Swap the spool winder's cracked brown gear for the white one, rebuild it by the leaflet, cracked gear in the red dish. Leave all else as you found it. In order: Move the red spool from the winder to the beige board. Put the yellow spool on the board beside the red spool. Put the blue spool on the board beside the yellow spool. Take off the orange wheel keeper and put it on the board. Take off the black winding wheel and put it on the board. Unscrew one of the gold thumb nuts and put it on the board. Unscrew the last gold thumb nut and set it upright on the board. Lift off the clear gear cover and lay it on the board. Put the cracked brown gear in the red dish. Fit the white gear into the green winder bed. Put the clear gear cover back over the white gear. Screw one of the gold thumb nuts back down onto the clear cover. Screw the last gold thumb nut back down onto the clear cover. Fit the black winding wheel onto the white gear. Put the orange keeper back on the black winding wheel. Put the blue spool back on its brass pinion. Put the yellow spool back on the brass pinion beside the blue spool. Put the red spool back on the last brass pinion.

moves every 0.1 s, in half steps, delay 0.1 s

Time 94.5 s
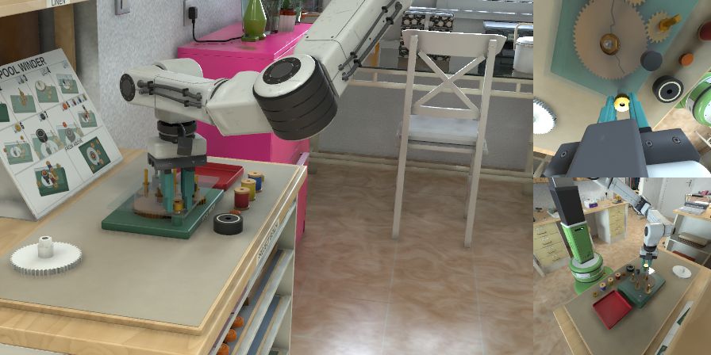C519 R463626570500600500573500569025e514561505

R497498502500388500500
R497498502500388500500
R497498502501388502500
R497498502501388502500e532550539
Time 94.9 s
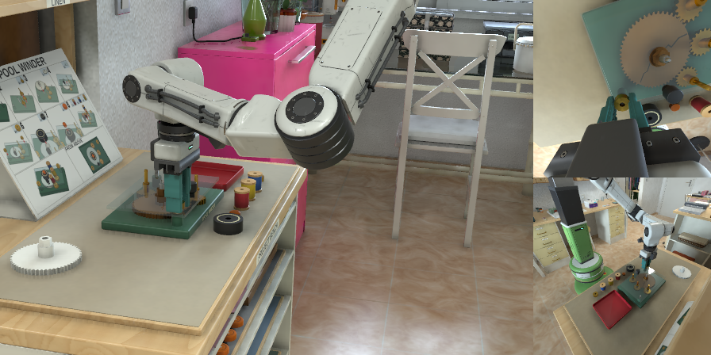C519 R464626571501600500498500600025e521573512

R496498500500388500500
R496498500498388501500
R496498500498388501500e529544548
R497498499498388501500e516524528
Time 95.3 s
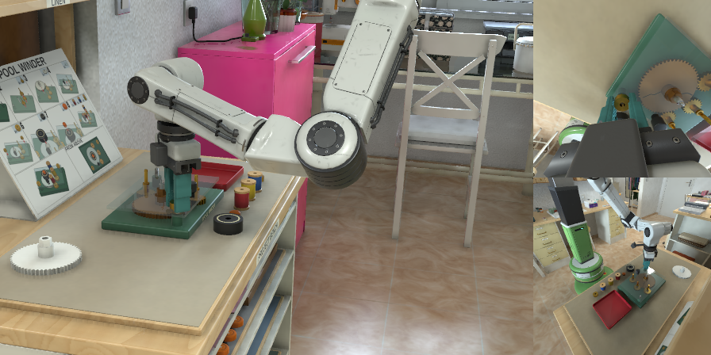C519 R463626571501600500432500573025e528583522

R497498499498388501500e506510513
R497498499498388501500e503506508
R499498498498394501510e500500500
R499498498498434501509
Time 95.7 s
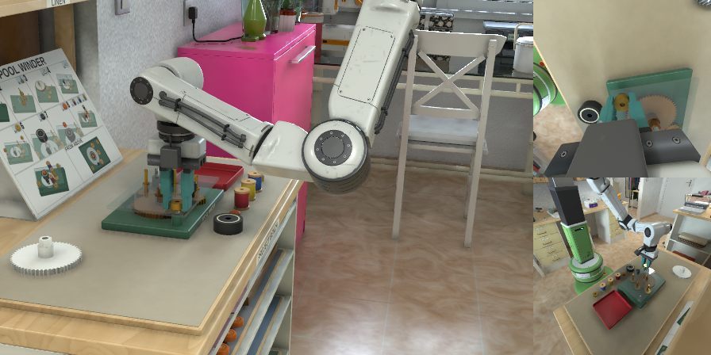C519 R463626571500600501400500501025e529585524

R499498498498476501500e498496497
hold
R500500500
hold
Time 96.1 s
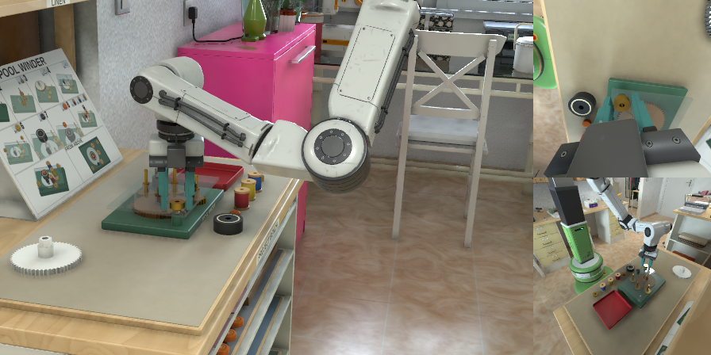C519 R463626571500600500401500490034e529584523

hold
hold
R500500500500546500500
R500500500500594500500
R500498500500612500500e462446446
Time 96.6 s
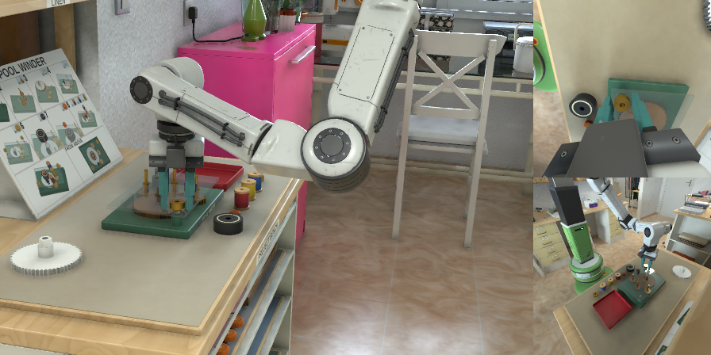C519 R463626571499600500401499513034e527580519

R500498500500612500500
R500498500502612499500
R500500500502612499500e463444462
R500500500500612500500
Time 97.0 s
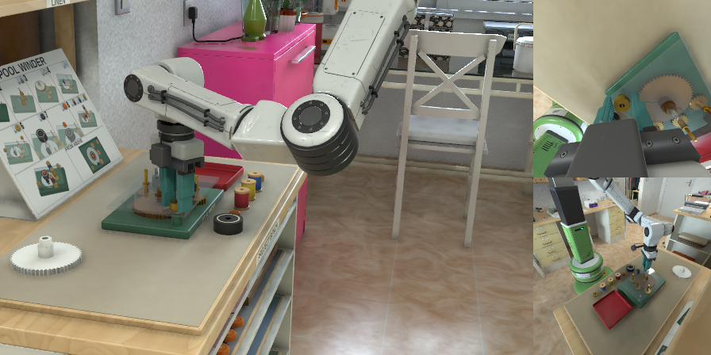C519 R463626571500600500452500588034e519568509

R500498500500612500500
R500498500500612500500
R500498500500612500500e465444480
R502500499500612500500
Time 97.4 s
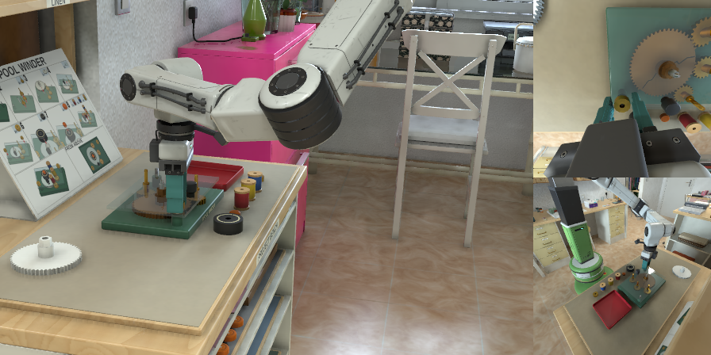C519 R463626571500600500523500597034e511557504

R500500500502612499500
R500500500502612499500
R500498500500612500500e465448494
R500498500500612500500
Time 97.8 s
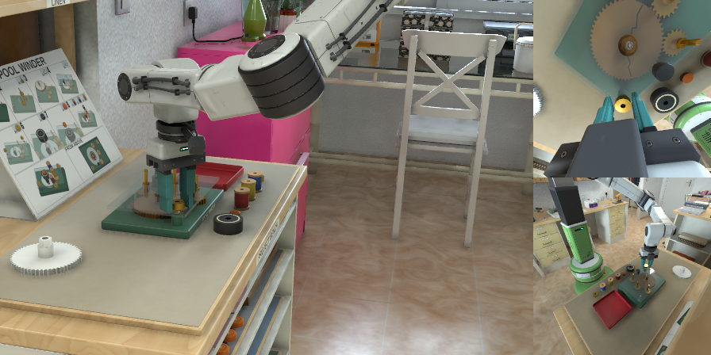C519 R463626571500600500588500548034e504546502

R501498502500612500500
R500498500500612500500
R500498500500614500500
R500500500500612500500e473456506
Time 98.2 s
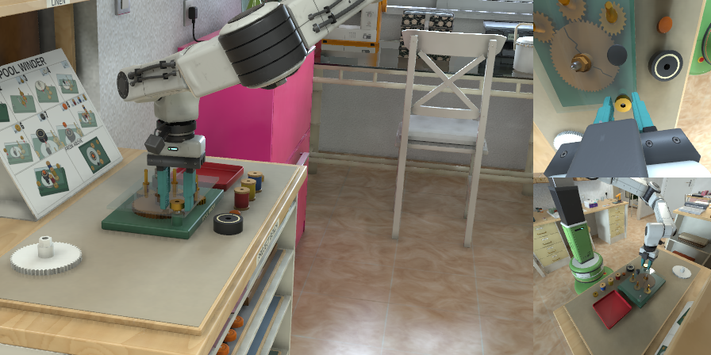C519 R463626571500600500590500457034e498537502

R501500502500612500500
R500500500500612500500
R502498499502612499500
R500498500502612499500e478462510
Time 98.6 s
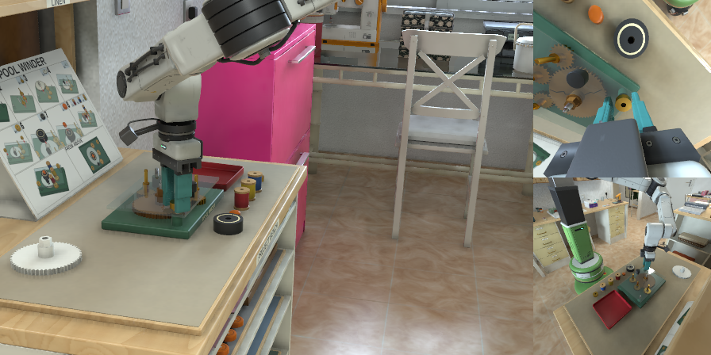C519 R463626571500600500539500408034e493529504

R500500500500614500500
R500500500500614500500
R500498500500604500500
R500498500500566500500e498496501
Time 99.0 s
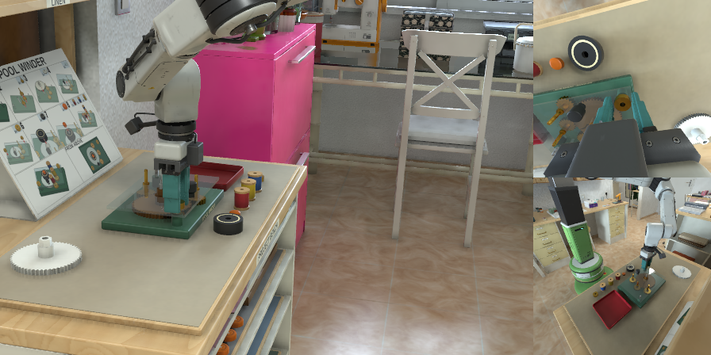C519 R463626571500600500457500410034e488522507

hold
hold
R500500500500500500466
hold
hold
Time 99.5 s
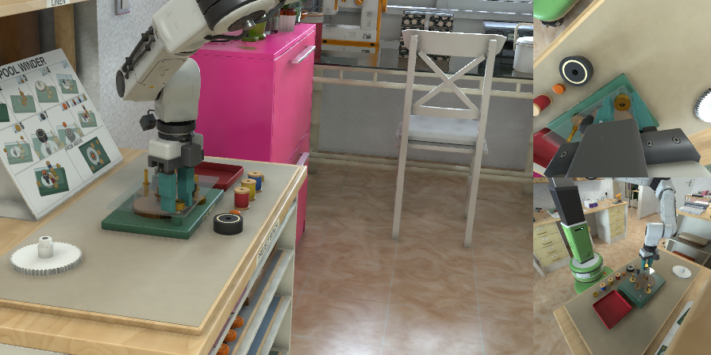C519 R463626571500600500441500420034e489523506

hold
hold
hold
R500500500500492500500
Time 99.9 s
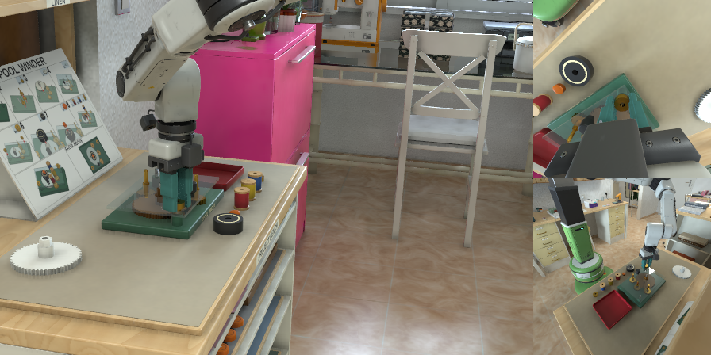C519 R463626571500600500441500420025e489523506

R500500500500454500500
R500498500500412500500
R500498500500392500500
R500498500500388500500e520530490
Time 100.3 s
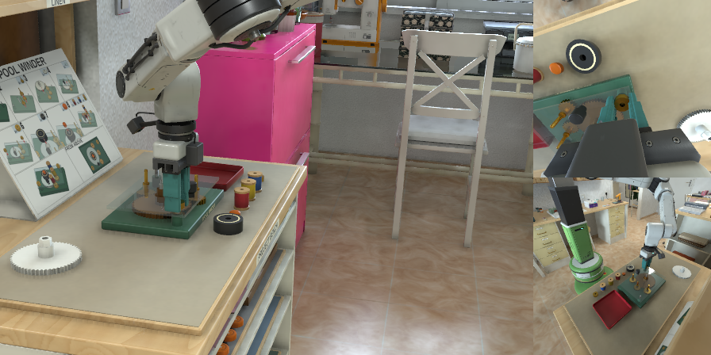C519 R463626571500600500501500400025e492527504

R500498500500386500500
R501498502500386500500
R501498502500388500500
R499498503500388500500
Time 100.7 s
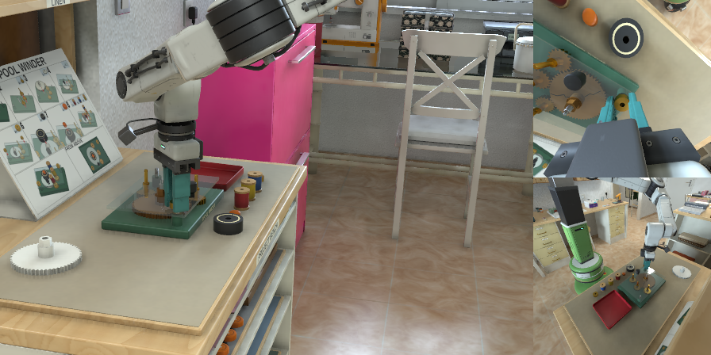C519 R463626571500600500568500426025e497535502

R499498503500388500500e522538498
R499498503500388500500
R499498503500388500500
R499498503500386500500
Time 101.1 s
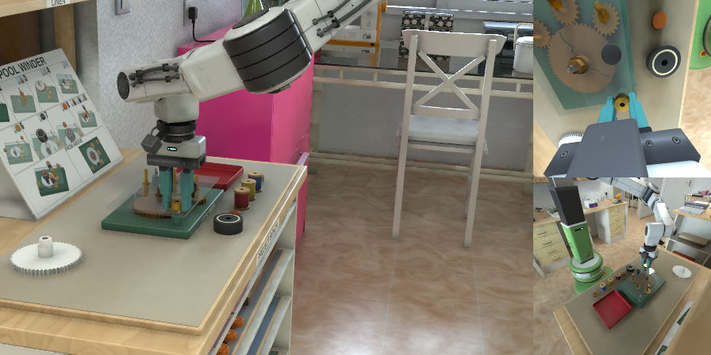C519 R463626570500600500600500501025e503544502

R499498503500386500500
R499498503500388500500e527546509
R497498502500388500500
R497498502500388500500
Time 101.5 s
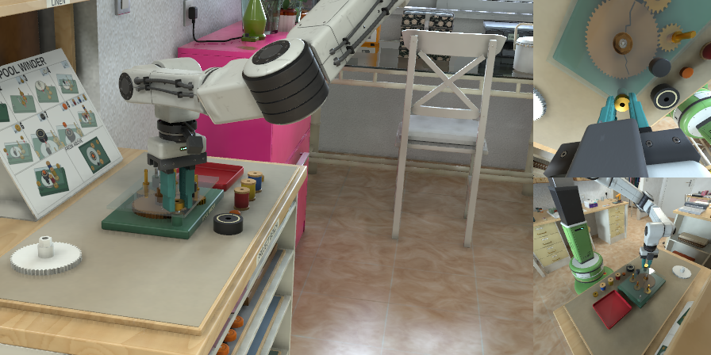C519 R463626571500600500558500581025e510555503

R497498502500388500500
R497498502500386500500e531550523
R497500502500386500500
R497500502500388500500
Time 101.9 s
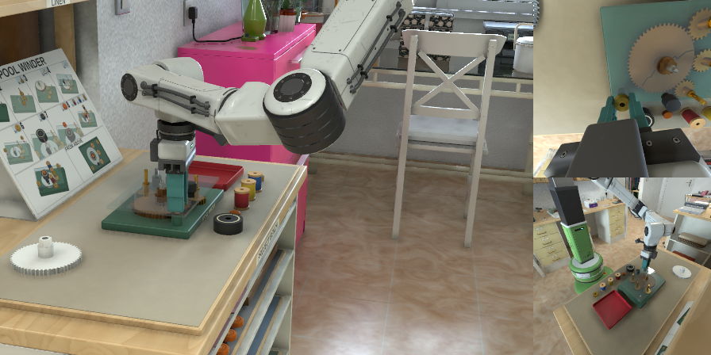C519 R463625571500600500488500599025e517566508

R497500499500388500500
R497500499500388500500e531552537
R497500499500388500500
R497500499500386500500
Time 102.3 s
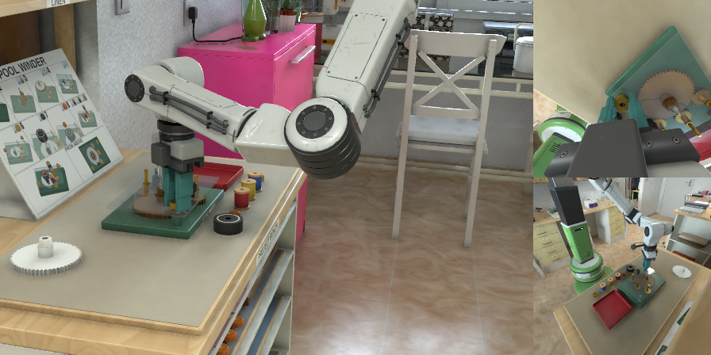C519 R463625571500600500419500558025e525578516

R497500499500386500500e532550553
R499500498500394500510
R499500498500434500509
R499500498500476500500
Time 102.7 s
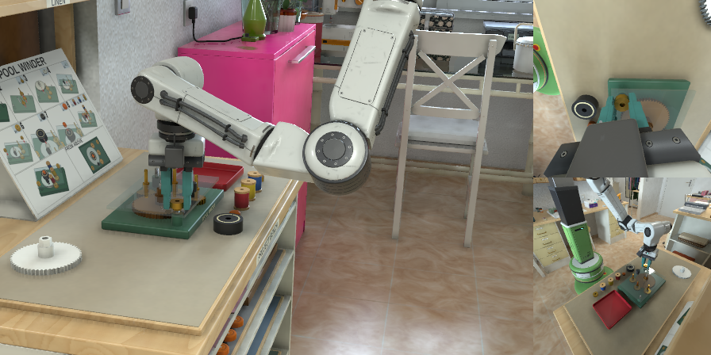C519 R463625571500600500400500492025e531587526

hold
hold
hold
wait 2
R501498502500546500500
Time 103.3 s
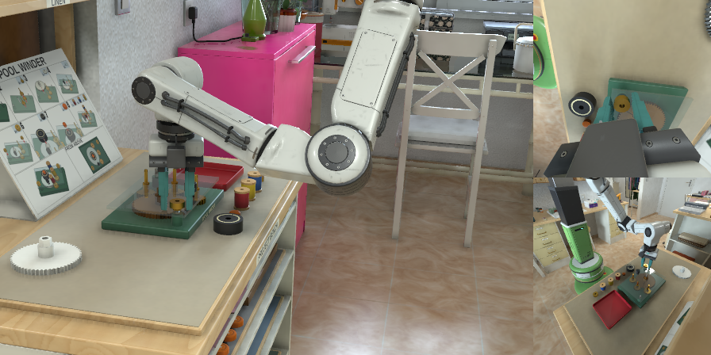C519 R463625571500600500400500490034e531587526

R500498500500594500500e471456447
R500500500500612500500
R500500500500612500500
R501500502500612500500e464446452
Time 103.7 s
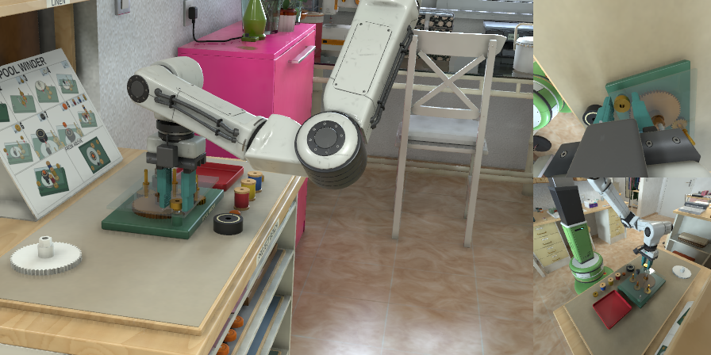C519 R463625571500600500421500561034e524577516

R500498500500612500500
R500498500502612499500
R500498500502612499500
R500500500500612500500e463442472
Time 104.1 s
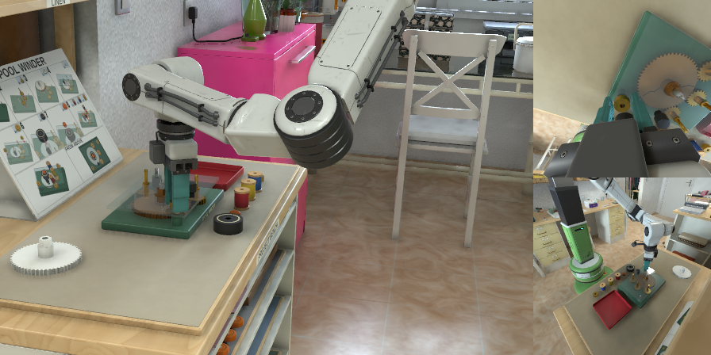C519 R463625571500600500492500600034e516565507

R500500500500612500500
R500498500500612500500
R500498500502612499500
R501498502502612499500
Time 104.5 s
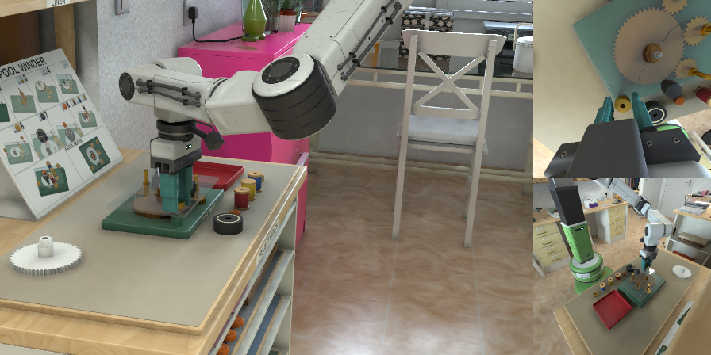C519 R463625571500600500569500573034e509554503

R500500500500612500500e467446490
R500500500500612500500
R500498500500612500500
R500498500500612500500
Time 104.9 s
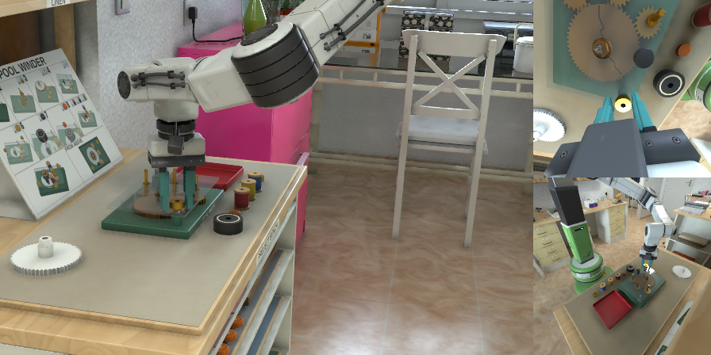C519 R463625571500600500600500498034e502543502

R500498500500614500500
R500500500502614499500e472454501
R500500500502612499500
R500498500500612500500
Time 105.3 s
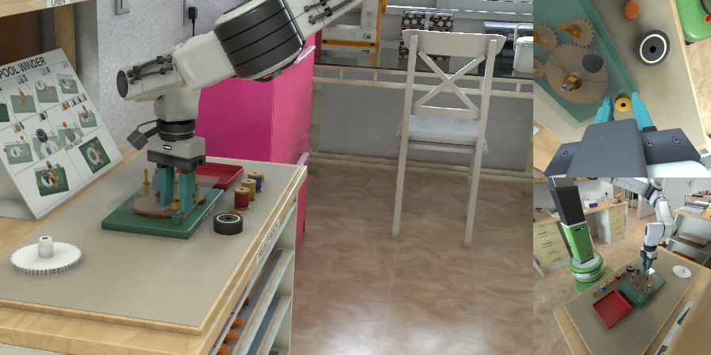C519 R463626571500600500572500431034e496534503

R501498502500612500500
R503500501500612500500e478462510
R500500500500612500500
R500498500502612499500
